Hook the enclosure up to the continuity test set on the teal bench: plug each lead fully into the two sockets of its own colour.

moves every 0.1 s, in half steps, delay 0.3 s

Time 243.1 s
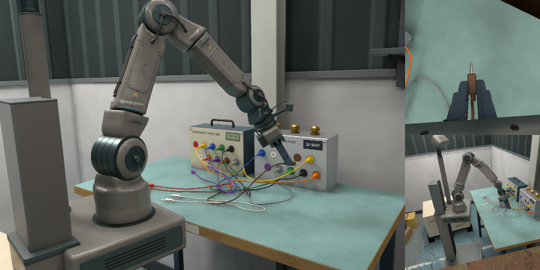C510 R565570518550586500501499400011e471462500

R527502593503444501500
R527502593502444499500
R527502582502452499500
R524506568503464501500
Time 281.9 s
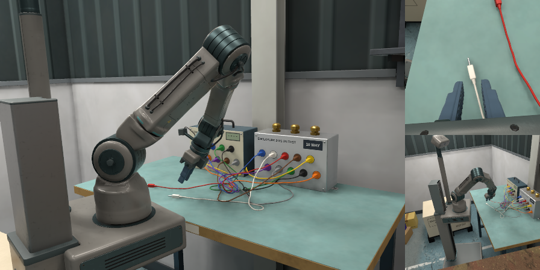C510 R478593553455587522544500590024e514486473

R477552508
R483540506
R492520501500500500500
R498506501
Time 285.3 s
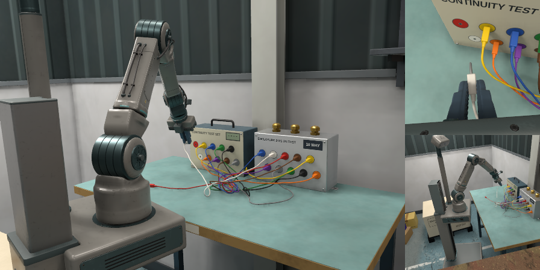C510 R481573625521587545590501457011e461473527

R508570507499502498500e492540536
R504546500e497524521
R502520499
hold
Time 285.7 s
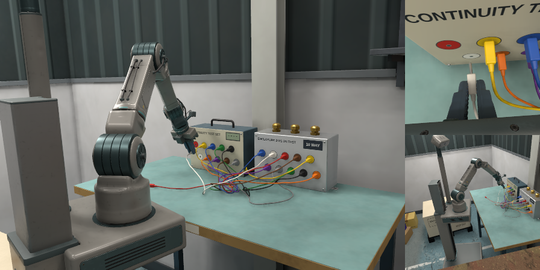C510 R485589637530587540579500439011e455487544

hold
hold
R503496503
R506492508
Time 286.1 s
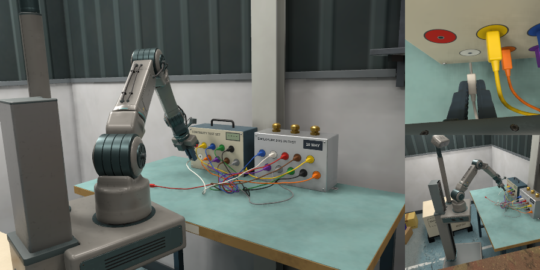C510 R486594638531587539579500439011e455490547

R509496511
R510504513
R510504513
R509502511502500499500
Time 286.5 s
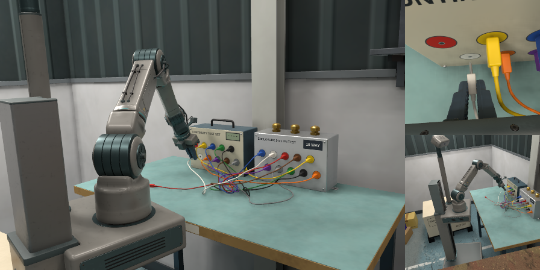C510 R487594639531587539579499439011e455490547

R508498507
hold
hold
R509502511
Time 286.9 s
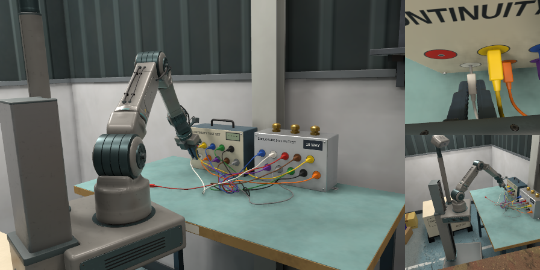C510 R489594641531587540579500439011e457492548

R515502519
R519502522
R519502522
R519502522
R515502519504500500500
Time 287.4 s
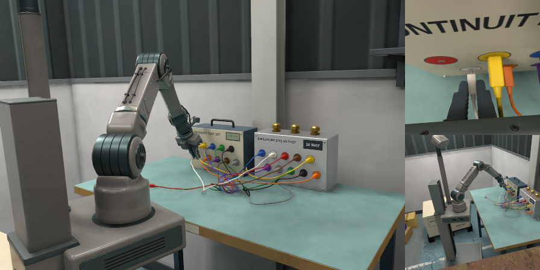C510 R490594643531587539579499439011e458494549

R514502516
hold
R513502514
R507502506
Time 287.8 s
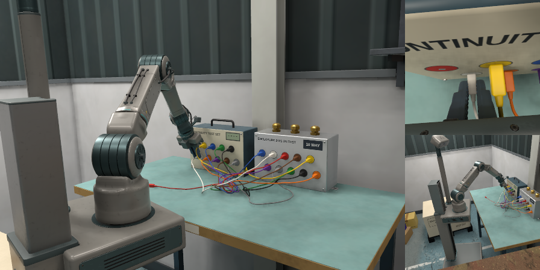C510 R490594644530587538579499438011e460495550

R499502498
R498502496
R498500496
hold
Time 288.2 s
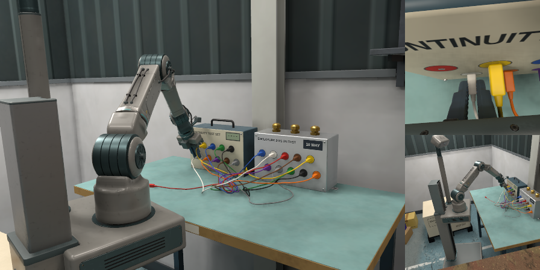C510 R490594644530587539579500439011e460495550

hold
R501500497497500499510
R499500498497500499509
hold
R504498498
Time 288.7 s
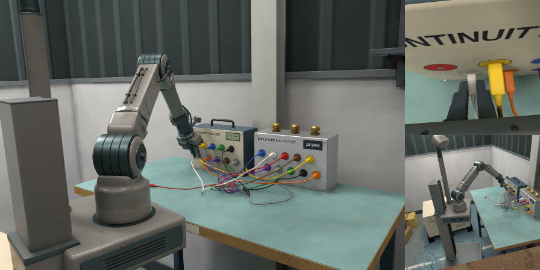C510 R490594644531586540579500439013e459494549

R502498499
hold
hold
hold
R492476488
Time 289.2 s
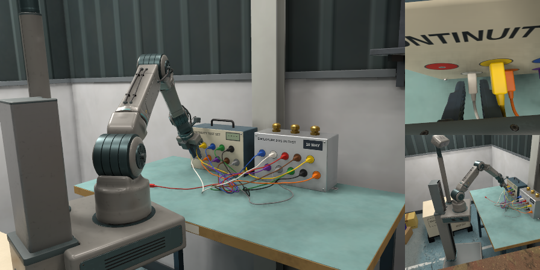C510 R490594644531587539579499439020e459494550

R483452477500498500504
R473436464500488500500
R471430456500478500500
R470438452501468502500
R467458456501458502500
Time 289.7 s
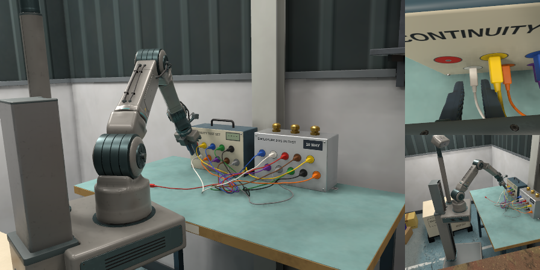C510 R487588641530587540580499441023e457490547

R465474457500450500500
R463480453500444500500
R463486453500442500500
R464490455501442502500
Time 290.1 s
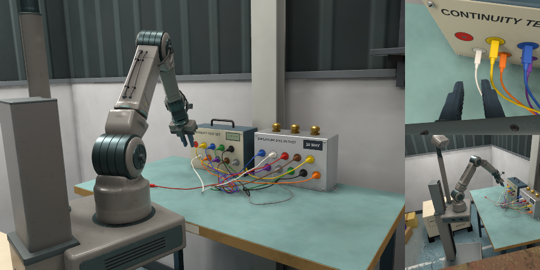C510 R481577631518587547593500464024e462477533

R464494455499442503500
R465496452499440503500
R465498452501440502500
R465500452501440502500
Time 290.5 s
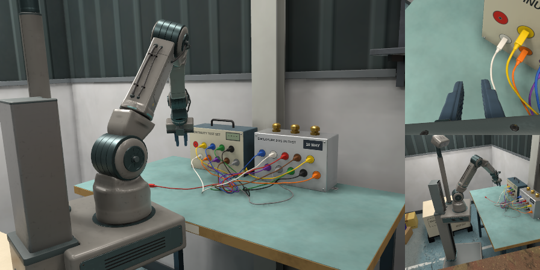C510 R473574620497587550600499507024e476473520

R465502452501440502500
R466506450501440502500e581550470
R467510447500442500500e572554476
R467516447500442500500e561554485
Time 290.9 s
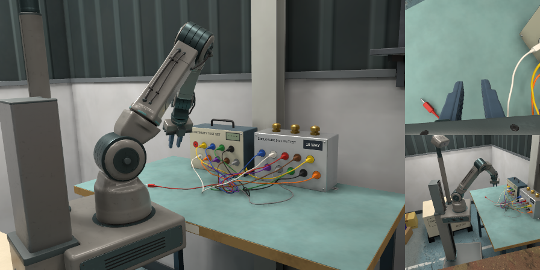C510 R465574609476587543587500550024e494478511

R465526448500446500500
R466536450501450502500
R468550453498458501500
R471560460498466501500
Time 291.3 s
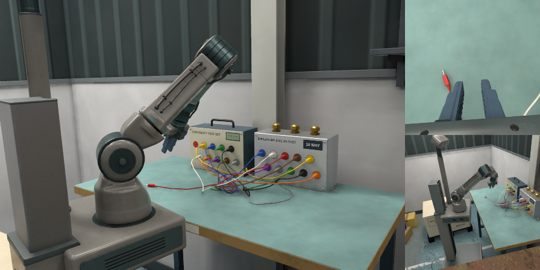C510 R458577598460587529557499582024e509488506

R474560477500478500500
R478550490500490500500
R488528497500496500500
hold
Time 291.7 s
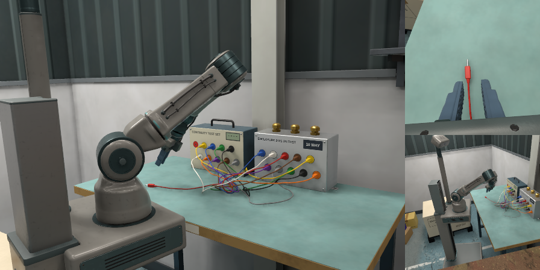C510 R452588588452587515530500595024e516498508

hold
hold
R494520501500504500500
R487542501500508500500
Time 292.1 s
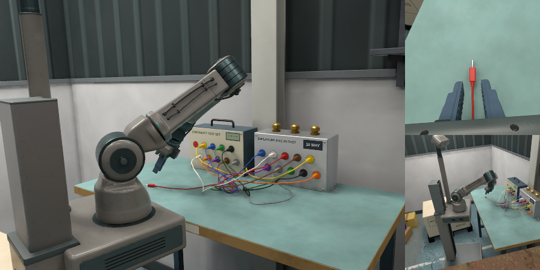C510 R450594587452587514527500596024e517502512

R482556504500508500500
R478558505500508500500
R481552506
R485538505
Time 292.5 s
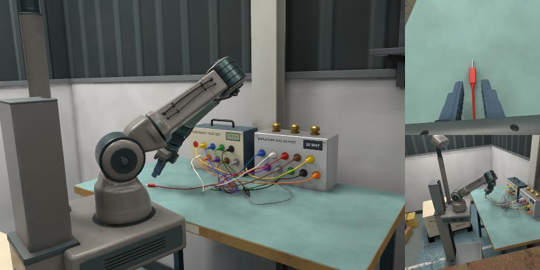C510 R448600588452587516531500595024e516503514

R493520503
hold
R498504501500500500477
hold
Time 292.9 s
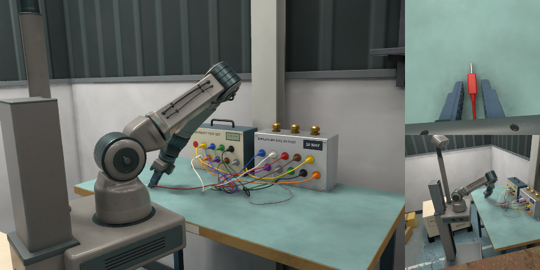C510 R444609589453587517533500594024e514506522

hold
hold
hold
hold
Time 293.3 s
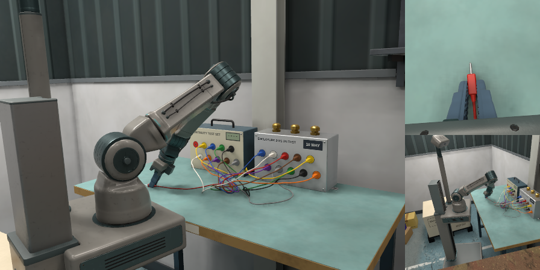C510 R444609589453586517533500594011e513506522

R509480496
R520454495500502500500
R527424501500508500500
R528406514500516500500e497456451
R528396533500528500500
